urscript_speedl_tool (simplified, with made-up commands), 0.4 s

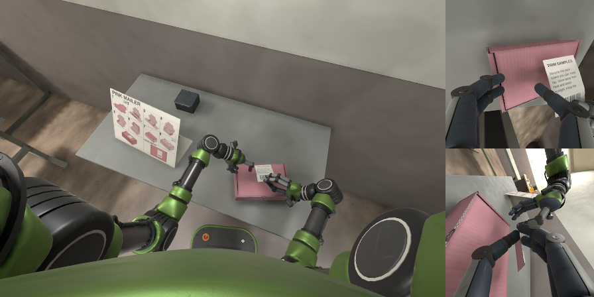R 196 799 260, -87 17 46, -1 -94 34, 0, tips 0 -6 145, 12 5 146, -12 8 146. L 93 832 323, 39 91 -10, 90 -40 -14, 49, tips 0 33 145, 12 -33 147, -12 -33 147. Base. Camera 971, 0 89 46, 100 0 0

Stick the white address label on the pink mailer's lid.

right: speedl(in_tool([-0.014, -0.041, 0.009, 0.02, 0.00, 0.04]), a=5)
right: rq_move(255)
right: set_thumb([0.000, 0.000, 0.000])
right: set_index([0.000, 0.000, 0.000])
right: set_middle([0.000, 0.000, 0.000])
left: speedl(in_tool([0.001, 0.004, -0.001, -0.01, 0.00, 0.00]), a=5)
left: rq_move(155)
left: set_thumb([0.000, 0.000, 0.000])
left: set_index([0.000, 0.000, 0.000])
left: set_middle([0.000, 0.000, 0.000])
set_base([0.000, 0.000, 0.000])
